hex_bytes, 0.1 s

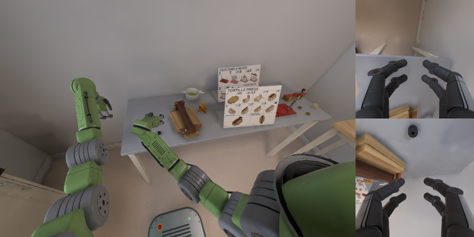R -140 567 523, 8 59 80, -100 0 9, 38, tips 19 -28 147, 18 27 147, -18 27 147, -18 -27 147. L -446 532 538, -10 94 32, -30 -34 89, 31, tips 18 23 146, 18 -24 146, -18 -24 146, -18 23 147. Base. Camera 737, 0 74 68, 100 0 0

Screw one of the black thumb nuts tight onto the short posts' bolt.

8B07F4882800800800B1A800800800800800800800800800800800800800800800800800800C16800800800800800800800800800800800800800800800
